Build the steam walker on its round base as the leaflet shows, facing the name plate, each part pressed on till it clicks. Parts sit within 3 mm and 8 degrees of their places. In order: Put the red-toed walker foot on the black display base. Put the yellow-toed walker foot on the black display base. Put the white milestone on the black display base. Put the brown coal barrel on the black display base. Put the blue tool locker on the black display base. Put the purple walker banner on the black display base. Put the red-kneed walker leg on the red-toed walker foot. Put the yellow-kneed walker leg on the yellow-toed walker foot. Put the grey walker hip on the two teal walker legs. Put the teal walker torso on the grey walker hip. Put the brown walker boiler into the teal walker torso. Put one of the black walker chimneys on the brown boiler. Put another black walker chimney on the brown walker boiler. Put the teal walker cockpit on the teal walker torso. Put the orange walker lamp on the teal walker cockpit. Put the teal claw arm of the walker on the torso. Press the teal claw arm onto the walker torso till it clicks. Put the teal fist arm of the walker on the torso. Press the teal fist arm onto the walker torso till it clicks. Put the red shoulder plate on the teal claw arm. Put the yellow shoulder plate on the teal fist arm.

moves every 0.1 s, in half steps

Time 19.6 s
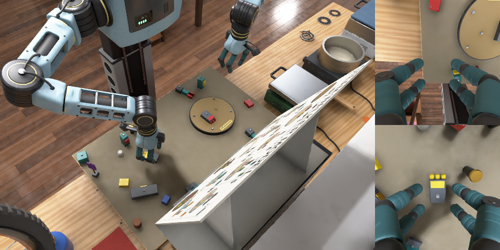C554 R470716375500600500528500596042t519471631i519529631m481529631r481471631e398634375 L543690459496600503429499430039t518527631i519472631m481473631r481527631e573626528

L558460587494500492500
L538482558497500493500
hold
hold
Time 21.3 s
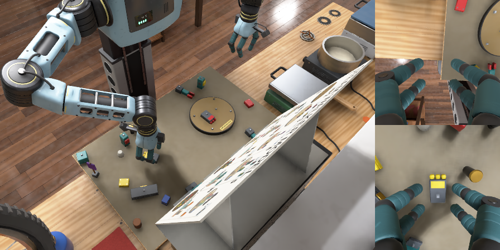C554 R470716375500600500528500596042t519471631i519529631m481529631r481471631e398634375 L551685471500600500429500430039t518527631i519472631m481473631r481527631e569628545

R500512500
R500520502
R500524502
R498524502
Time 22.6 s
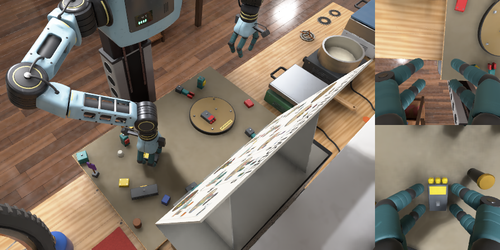C554 R470723375500600500528500596032t519476631i519524631m481524631r481476631e400636374 L551685471500600500429500430039t518527631i519472631m481473631r481527631e569628545

Rt500512500i500489500m500489500r500511500
R498502502t500503500i500494500m500495500r500505500
Rt500509496i500485494m500485494r500515494
Rt500519491i500470486m500470486r500529486
R498500502t500526486i500461477m500462477r500538477
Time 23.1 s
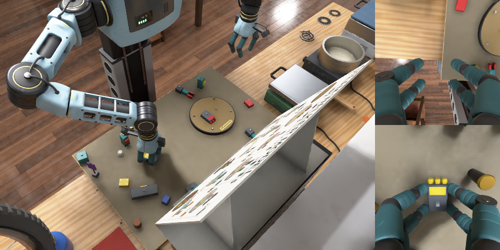C554 R470723375500600500528500596024t519480631i519520631m481520631r481480631e400636374 L551685471500600500429500430039t518527631i519472631m481473631r481527631e569628545

R500494502i500462478r500537478
R502482502500498500500t500525488
R506470508500492500500t500524489r500536479 L498498502
R522468521500470500500i500462477
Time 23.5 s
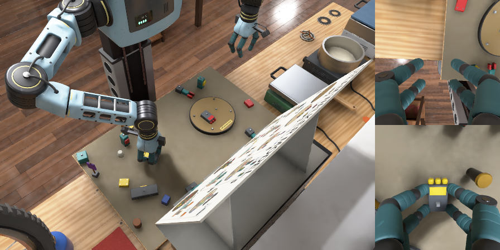C554 R470721375500600500527500596023t519481630i519520631m481520631r481481630e400636374 L551685470500600500429500430039t518527631i519472631m481473631r481527631e569628545

R540474540500446500500
R558480552500426500500
R566484560500416500500e575490486
R570486563500410500500e580490490 Le500494500
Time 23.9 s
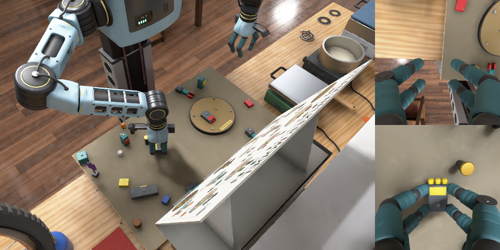C554 R478717382499600500491500600023t519481630i519520631m481520631r481481630e408635372 L551685470500600500429500430039t518527631i519472631m481473631r481527631e569628545

R570486563500408498500e583490494
R567486565502408498500
R567486565500410498500
R567486565500410500500
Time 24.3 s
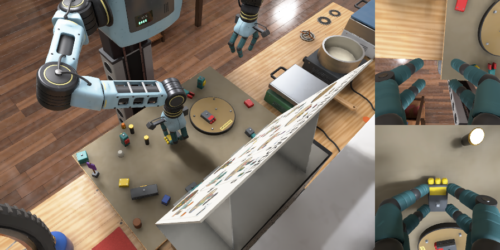C554 R490715392500600500443500582023t519481630i519520631m481520631r481481630e421633372 L551685471500600500429500430039t518527631i519472631m481473631r481527631e569627545

R570486563500410500500
R570486563500410500500
R570486563500410498500
R567486565500408498500
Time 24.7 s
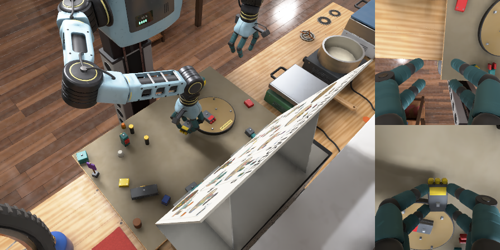C554 R500713401499600500413499548023t519481630i519520631m481520631r481481630e436633374 L551685471500600500429500430039t518527631i519472631m481473631r481527631e569627545

R567486565500408498500e582498527
R568486563500408498500e582496535
R570488563500410498500
R568492563500410498500
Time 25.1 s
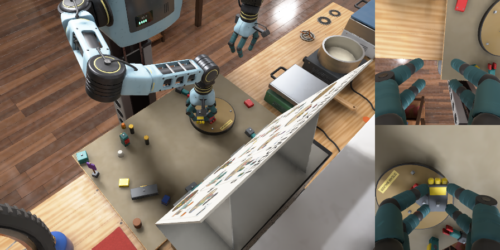C554 R514711413499600499400499491023t519481630i519520631m481520631r481481630e449633379 L551685471500600500429500430039t518527631i519472631m481473631r481527631e569627545

R568496563500410498500
R564508560500412498500
R559518556500418498500
R546524543500438498500
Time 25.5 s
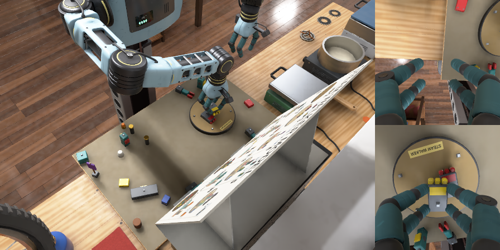C554 R525712423499600500417499444023t519481630i519520631m481520631r481481630e461635387 L551685471500600500429500430039t518527631i519472631m481473631r481527631e569627545

R530524529500458498500
R513516513500478498500
hold
R498502502
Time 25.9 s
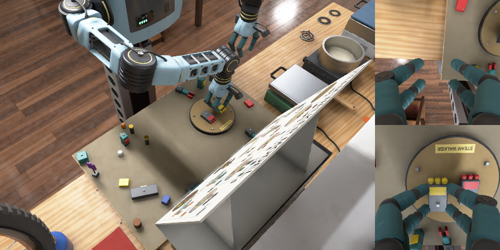C554 R529715427499600500429500430023t519481630i519520631m481520631r481481630e465637391 L551685471500600500429500430039t518527631i519472631m481473631r481527631e569627545

hold
hold
R498504500498500502500
R500510500497498505500 Lt500494499i500510498m500509498r500491498
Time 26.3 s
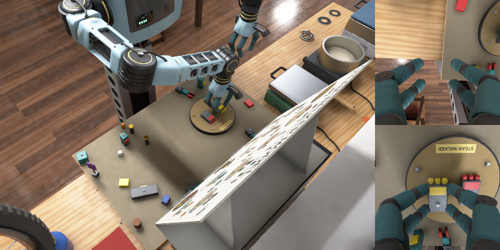C554 R529715427499600499429499430023t519481630i519520631m481520631r481481630e465637391 L551685471500600500429500430038t518527631i519472631m481473631r481527631e569627545

R500512500497498505500 Lt500498500i500503500m500502500r500498500
R498512500 Lt500492498i500513497m500513497r500487497
R498510500 Lt500501501i500498501m500498501r500502501
R496510499t500523490m500462477
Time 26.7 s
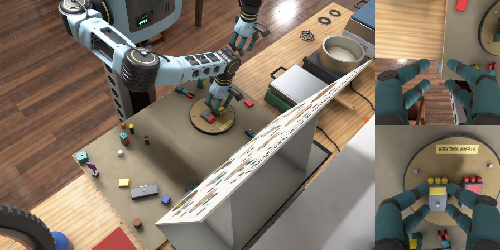C554 R529718427497600498430497429023t519481630i519520631m481520631r481481630e467639393 L551685471500600500429500430026t518522630i519479630m481480630r481521630e569627545

R498510500 Lt500504501
R498512500
R498514500
R496516501
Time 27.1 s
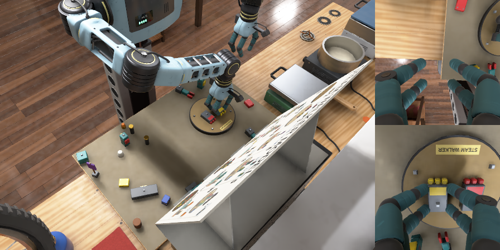C554 R529719427497600498430497429023t519481630i519520631m481520631r481481630e467639393 L551685471500600500429500430033t518525631i519475631m481475631r481525631e569627545

R496520501
R496524501
R498524502t500524488i500463478m500463478
R498526502
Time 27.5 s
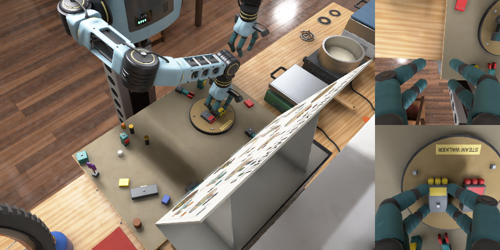C554 R529719427498600498430497429023t519481630i519521631m481520631r481481630e467640393 L551685471500600500429500430033t518525631i519475631m481475631r481525631e569627545

hold
R496524499
R496518499
R496512499
R496506499
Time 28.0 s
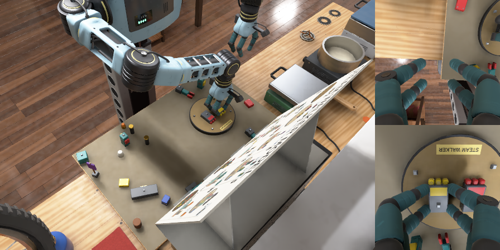C554 R530719427497600498430497429023t519482629i519521630m481521630r481482630e467640393 L551685471500600500429500430033t518525631i519475631m481475631r481525631e569627545

R496500499
hold
hold
hold
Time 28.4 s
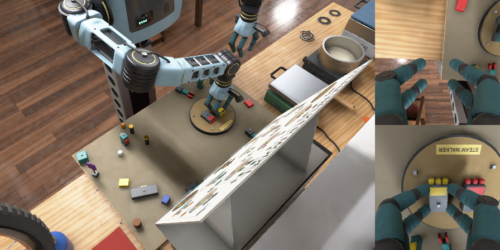C554 R530719427497600498430497429023t519482629i519521630m481521630r481482630e467640393 L551685471500600500429500430033t518525631i519475631m481475631r481525631e569627545

hold
hold
L497500497
hold
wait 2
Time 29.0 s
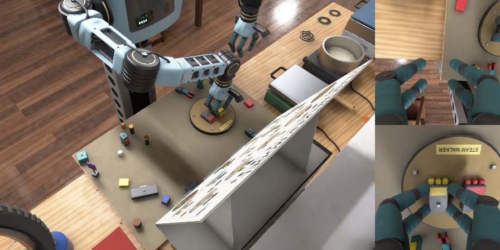C554 R529719427497600498430497429024t519481629i519521630m481521631r481481630e467640393 L551685470500600500429500430033t518525631i519475631m481475631r481525631e569627544

hold
R496500499t500512496i500479492m500479492r500519492
Rt500499500i500499500m500499500r500499500
R496498499t500498500i500502500m500502500r500498500
Rt500498500i500503500m500503500r500498500
R498496502
hold
R496494501
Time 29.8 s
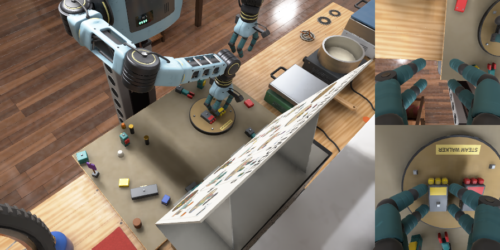C554 R530719427497600498430497429030t519479629i519524631m481524631r481478630e467639393 L551685470500600500429500430033t518525631i519475631m481475631r481525631e569627545

R496492499
R496480499
R494466499500498500500
R476452488500492500500r500499500
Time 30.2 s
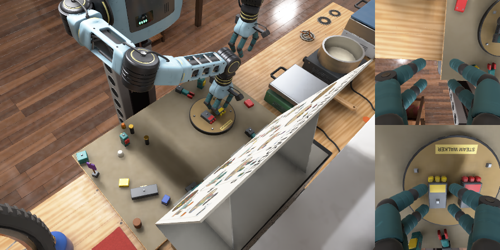C554 R529716427497600498430497429030t519479629i519525631m481524631r481478630e466638392 L551685470500600500429500430033t518525631i519475631m481475631r481525631e569627545

R453446473500482500500t500498501m500501500r500498501
R420456455500470500500t500497501i500501500r500497501
R396470442500460500500t500497501
R382484434502452500500r500498500
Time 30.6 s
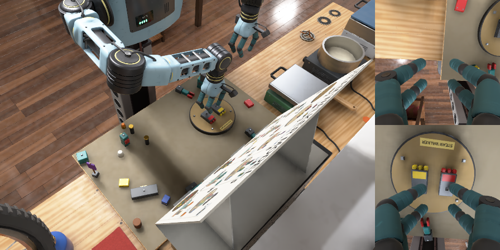C554 R519709421498600498440497420033t519476630i519525631m481525631r481476631e457633384 L551685470500600500429500430033t518525631i519475631m481475631r481525631e569627545

R376490431502450500500t500498500e381476438
R376492431502450500500r500499500
R376492431502450502500t500499500
R374494432500450502500
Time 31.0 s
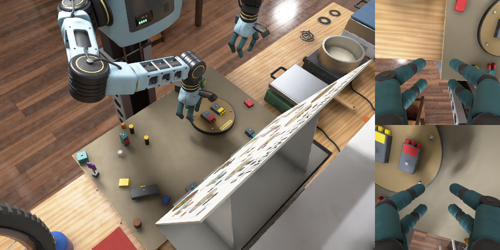C554 R500707409500600498465498406035t519474630i519525631m481525631r481475631e436629374 L551685470500600500429500430033t518525631i519475631m481475631r481525631e569627545

R374494432500450502500
R374494432500450502500
R374492432502450502500
R374492432502450502500
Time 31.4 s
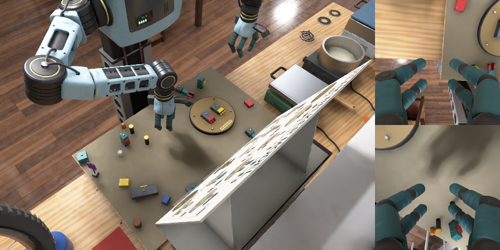C554 R479706398501600498493498400035t519474630i519525631m481525631r481475631e411628372 L551685470500600500429500430033t518525631i519475631m481475631r481525631e569627545

R374492432502450502500
R377494429502450502500
R379494427502450502500
R377498429502450502500
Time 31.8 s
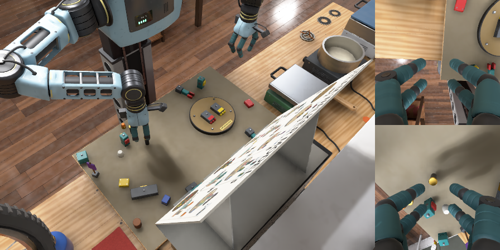C554 R459705386501600500521499402035t519474630i519525631m481525631r481475631e385631380 L551685470500600500429500430033t518525631i519475631m481475631r481525631e569627545

R376506433500452502500
R389534448500458502500
R412562464499466504500
R445572481
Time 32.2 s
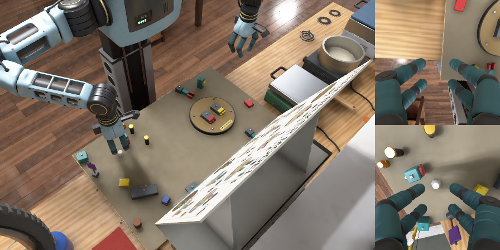C554 R441709377501600500545500410035t519474630i519525631m481525631r481475631e368636393 L551685470500600500429500430033t518525631i519475631m481475631r481525631e569627545

R471562491
R488538497
R496518501498498500500
hold
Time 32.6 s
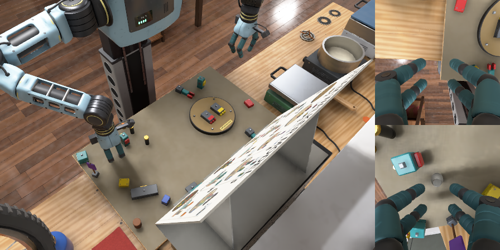C554 R438717375500600500548500413035t519474630i519525631m481525631r481475631e368636393 L551685470500600500429500430033t518525631i519475631m481475631r481525631e569627544

hold
R498500502500500500500
R500500502
R502504502t500501500i500497500m500497500r500504500
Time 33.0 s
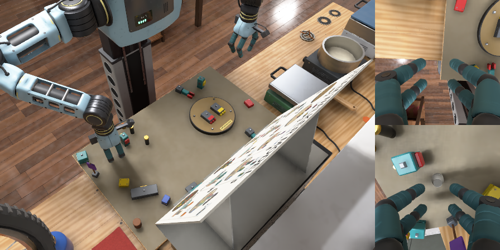C554 R438717375500600500549500413035t519474630i519525631m481525631r481475631e368636393 L551685470500600500429500430033t518525631i519475631m481475631r481525631e569627544

R503510503t500507499i500488497m500488497r500512497
R503518503t500503500i500495499m500495499r500505499
R502524502t500499501i500502501m500503501r500497501
R500522502t500497501i500506502m500506502
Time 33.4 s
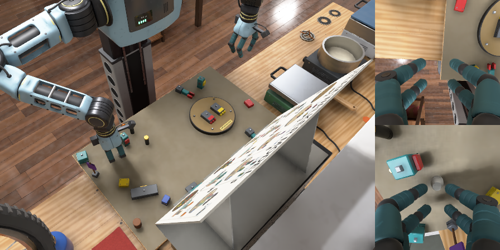C554 R439720376500600500549500413026t519478630i519520630m481520630r481481630e369636392 L551685470500600500429500430033t518525631i519475631m481475631r481525631e569627544

R500520502
R500512502
R500506502r500499500
hold
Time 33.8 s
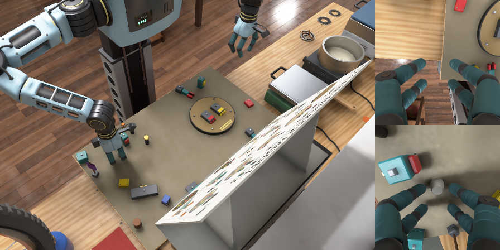C554 R439722376500600500549500413032t519476631i519524631m481524631r481476631e370636391 L551685470500600500429500430033t518525631i519475631m481475631r481525631e569627544

hold
R500500502t500506500i500494500m500494500r500506500
R500502502t500512500i500488500m500488500r500512500
Rt500512500i500488500m500487500r500512500
R500502502t500503499i500494498m500494498r500506498
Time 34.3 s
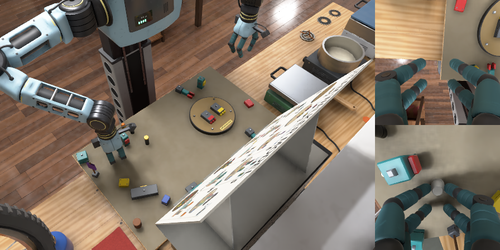C554 R439723376500600500549500413016t519484631i519517632m481515631r481485631e370636391 L551685470500600500429500430033t518525631i519475631m481475631r481525631e569627544

Rt500511495i500482492m500483492r500517492
R500500502t500520489i500468482m500473483r500528483
R498496502t500525486i500463476m500469478r500531478
R498492502m500474482r500526482
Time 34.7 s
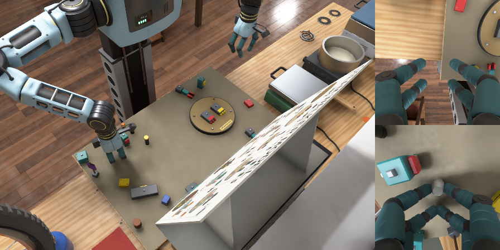C554 R439723376500600500549500413013t519486630i519515631m481505627r481495627e370636391 L551685470500600500429500430033t518525631i519475631m481475631r481525631e569627544

R500482502t500524487i500462475m500474482r500526482
R502464502
R507432504
R519408508500498500500
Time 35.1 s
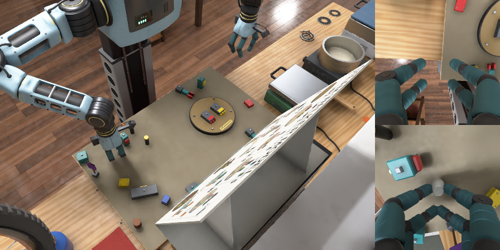C554 R439718376500600500549500413012t519486629i519515631m481505627r481495627e369636392 L551685470500600500429500430033t518525631i519475631m481475631r481525631e569627544

R553416518500490500500
R592444529500482500500
R623474538500476502500e615474411 Le500500502
R638494542502474500500
